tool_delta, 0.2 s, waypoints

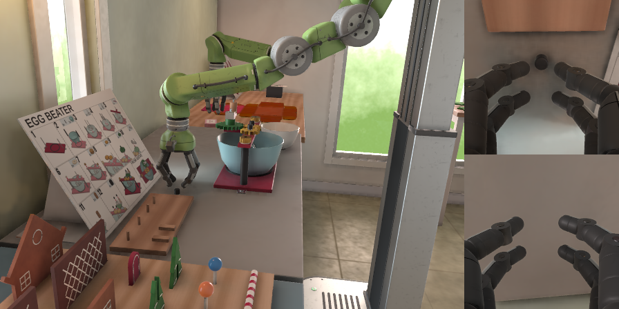R -55 317 1580, 0 100 0, -27 0 -96, 35, tips 18 -26 146, 18 26 147, -18 26 147, -18 -26 147. L -138 416 1044, 0 100 0, -99 0 14, 24, tips 18 20 147, 18 -20 146, -18 -20 146, -18 20 147. Base. Camera 1269, 1 31 95, 100 -3 0

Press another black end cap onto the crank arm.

R500500500500500500499t500500500i500500500m500499500r500500500 L500500513500500500499t500500500i500500500m500500500r500500500 B500500500
